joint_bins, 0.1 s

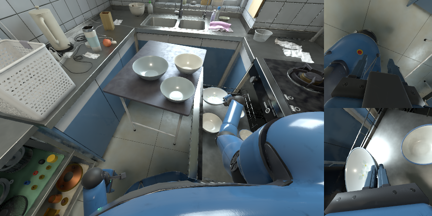R joints 47 30 62 14 -53 -156, 571 -684 140, 57 -34 -75, -81 -35 -46, 10. L joints 3 -34 139 0 -104 73, 230 222 127, 2 0 -100, 97 -26 2, 60. Torso joints 375. Base. Head -15 53. Camera 102 -20 878, 58 -15 -80, -26 -97 0

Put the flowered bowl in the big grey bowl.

129 129 139 129 117 129 0 128 128 128 128 128 128 163 128 128 128 128 128 128
